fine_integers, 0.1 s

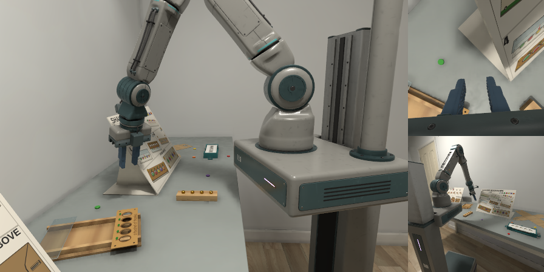R 498 -148 134, 16 -27 -95, -85 -53 1, 30. Base. Camera 425 633 362, -20 -96 -20, -98 21 -3
49829,-14793,13405,25890,-14233,4065,3046,0,0,0

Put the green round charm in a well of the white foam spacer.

54426,-13364,9171,26181,-13869,4257,3046,-3,-1,3
